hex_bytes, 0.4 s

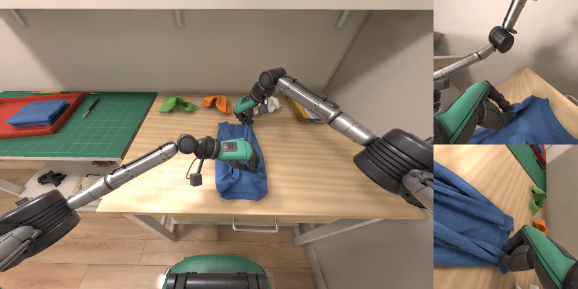R 126 408 481, 30 94 16, -92 25 30, 0, tips 15 37 125, 21 52 126, 4 49 125, -13 47 122, -28 49 109. L 111 398 246, 53 85 2, -85 53 -3, 0, tips 15 -37 124, 22 -47 125, 8 -49 126, -13 -47 122, -28 -49 109. Base. Head 0 38. Camera 453, 0 75 66, 100 0 0

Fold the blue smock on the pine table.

87D8E08478FF77184AFFF80080080080080080080080080080080080080080080084A95F8539387FD7F7FFF800800800800800800800800800800800800800800800800800800800800
